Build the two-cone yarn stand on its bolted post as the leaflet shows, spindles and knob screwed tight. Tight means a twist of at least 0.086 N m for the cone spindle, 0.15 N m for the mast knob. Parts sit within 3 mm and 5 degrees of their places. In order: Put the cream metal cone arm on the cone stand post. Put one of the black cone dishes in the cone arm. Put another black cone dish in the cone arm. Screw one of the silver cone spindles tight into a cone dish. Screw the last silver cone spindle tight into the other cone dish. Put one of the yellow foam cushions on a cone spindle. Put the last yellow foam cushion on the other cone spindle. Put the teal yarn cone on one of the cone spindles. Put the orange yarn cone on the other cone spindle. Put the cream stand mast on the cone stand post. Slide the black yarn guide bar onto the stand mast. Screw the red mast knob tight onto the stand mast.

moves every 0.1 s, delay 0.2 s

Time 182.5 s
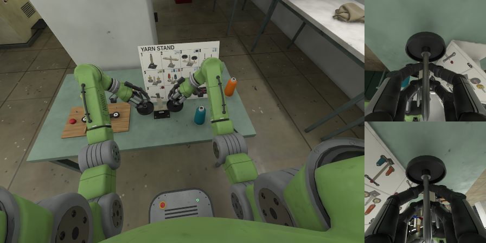C558 R489637372436576509486500401006t518492646i518513646m482504646r482494646e540616295 L454636368562576517476499597006t518512646i518490646m482495645r482505645e435611286

hold
R500510499
hold
hold
R500504499t501511495i500483493m500483492r500516492 L499505498t500489495i500517492m500516491r500484492
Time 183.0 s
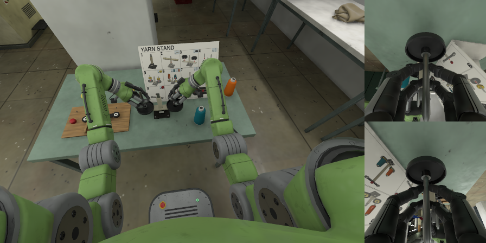C558 R488637373436576510485501401006t517492646i518513645m482504646r482494646e539616295 L454636368562577517476498597006t518512645i518490645m482495645r482505645e435611287

R500500499t501500500i500499500m500499500r500501500 L499499498t501500500i500501500m500501500r500499500
R500499500t500499500i500501500m500501500r500499500 L499499499t500501500i500499500m500499500r500501500
Rt500499500i500501500m500501500r500499500 Lt500501500i500499500m500499500r500501500
Rt500498499i500501499m500501499r500499499 Lt500502499i500499499m500499499r500501499
R500499498t500497499i500501499m500502499r500498499 Lt500502499i500499499m500498499r500502499
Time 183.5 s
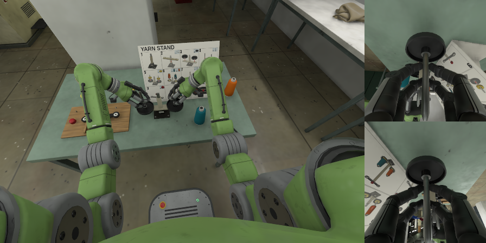C558 R489637372437577509485500401009t518490646i518515646m482506647r482492647e540615294 L454636367562577516476500597010t518513646i518488646m482493646r482507646e435610286

Rt500491500i500509500m500512500r500490500 Lt500509500i500492500m500488500r500512500
Rt500487501i500513501m500518501r500484501 L500498499500499500500t500511501i500488501m500483501r500516501
R503496498500504500500i500510501 L498495498500495500500i500490501r500514501
R506492497500509500500t501495500i500504500 L496492496500490500500t501503501
